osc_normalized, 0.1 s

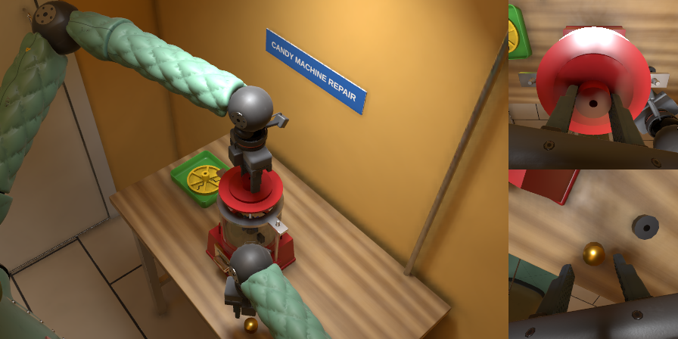R 544 -161 64, 0 0 -100, 69 -73 0, 50. L 668 -5 309, 0 1 -100, -23 -97 -1, 39. Base. Camera 206 -578 1121, 44 53 -73, 77 -63 1

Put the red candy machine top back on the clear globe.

[0.000, 0.000, 0.000, 0.000, 0.000, 0.000, 0.09, -0.001, 0.001, -0.016, 0.000, 0.000, 0.000, 0.54, 0.000, 0.000, 0.000]
